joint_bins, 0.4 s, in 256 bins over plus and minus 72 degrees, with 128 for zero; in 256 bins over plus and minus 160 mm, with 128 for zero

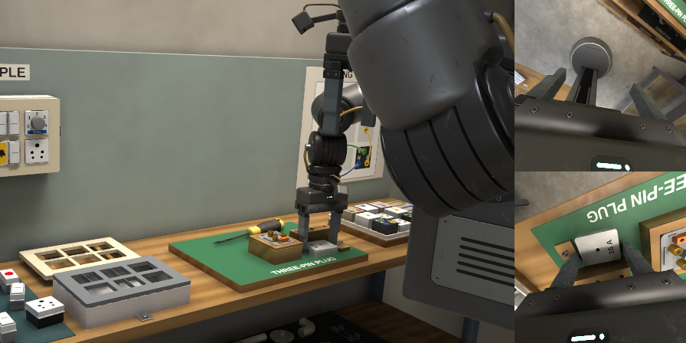R joints 98 46 -124 87 -62 7 -26, 539 -423 901, 0 0 -100, 39 92 0, 73. L joints 147 -4 -101 114 -47 44 -140, 313 -48 1228, 0 0 -100, 0 -100 0, 110. Torso joints 785. Camera -69 762 1344, 54 -81 -22, -82 -56 7

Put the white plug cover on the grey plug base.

128 128 128 128 128 128 128 140 128 128 128 128 128 128 128 255 128
